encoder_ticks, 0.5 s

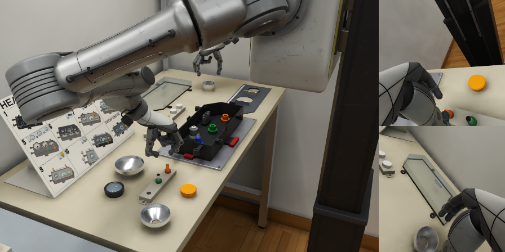R joints 25 82 -57 77 128 -28 -55, 524 -636 84, 0 0 -100, 90 43 0, 71, tips 12 8 134, 26 94 136, 7 94 136, -11 44 71. L joints 57 44 -89 120 90 -52 -61, 371 60 89, 0 -1 -100, 74 67 0, 14, tips 16 -29 122, 18 -72 123, 7 -47 80, -11 -43 71. Torso joints 891. Base. Camera -113 905 694, 38 -80 -47, -90 -43 -1
2335,2975,1402,2919,3501,1734,1418,71,12,8,134,26,94,136,7,94,136,-11,44,71,2700,2552,1036,3415,3072,1458,1355,14,16,-29,122,18,-72,123,7,-47,80,-11,-43,71,891,0,0,2048

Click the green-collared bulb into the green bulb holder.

2335,2975,1403,2918,3501,1733,1417,70,12,8,134,26,94,136,7,94,135,-11,44,71,2693,2576,1034,3395,3112,1432,1263,14,16,-29,122,17,-72,124,7,-47,79,-11,-44,71,891,0,0,2048
